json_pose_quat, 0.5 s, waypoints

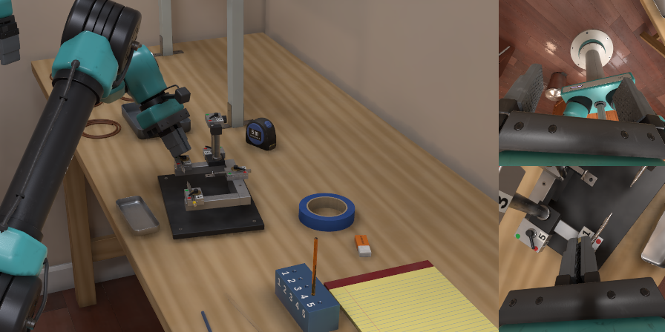R 671 -345 955, -26 -51 -82, -90 44 0, 4. L 530 -26 1201, 0 0 -100, -46 -89 0, 94. Camera -863 -705 1712, 88 12 -45, 14 -99 0
{"right": {"position": [0.671, -0.345, 0.955], "rotation": [0.255, 0.503, -0.811, 0.157], "gripper": 0.004}, "left": {"position": [0.530, -0.026, 1.201], "rotation": [0.001, 0.972, -0.234, 0.000], "gripper": 0.094}}

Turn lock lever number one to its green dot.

{"right": {"position": [0.671, -0.344, 0.955], "rotation": [0.255, 0.504, -0.811, 0.156], "gripper": 0.019}}
